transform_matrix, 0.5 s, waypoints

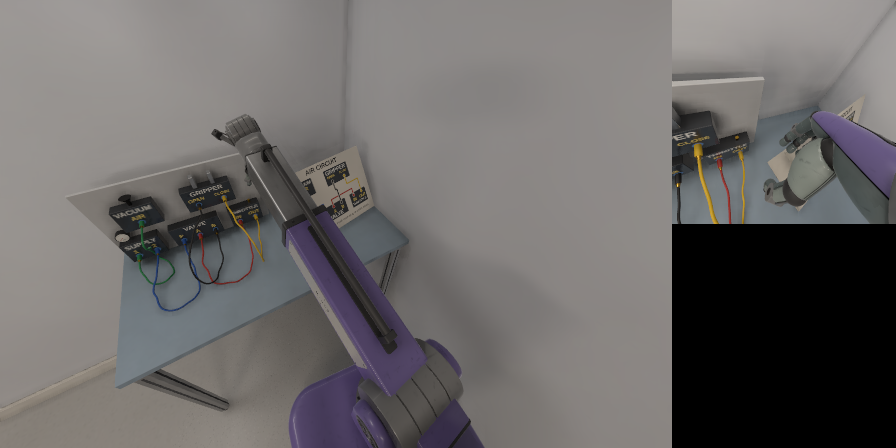R 743 151 317, 7 33 -94, 75 -64 -17, 50, tips 15 14 122, 21 80 123, 4 78 123, -12 79 120, -28 79 107. Base. Camera 31 142 775, 65 -26 -72, -37 -93 0
matrix: 0.661 0.747 0.073 0.743 0.692 -0.644 0.327 0.151 0.292 -0.165 -0.942 0.317; gripper: 0.050; thumb: 0.015 0.014 0.122; index: 0.021 0.080 0.123; middle: 0.004 0.078 0.123; ring: -0.012 0.079 0.120; little: -0.028 0.079 0.107
base: 0.000 0.000 0.000

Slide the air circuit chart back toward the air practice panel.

matrix: 0.376 0.919 -0.118 0.765 0.901 -0.333 0.277 0.081 0.215 -0.210 -0.954 0.321; gripper: 0.045; thumb: 0.015 0.018 0.122; index: 0.021 0.077 0.123; middle: 0.003 0.077 0.123; ring: -0.012 0.077 0.120
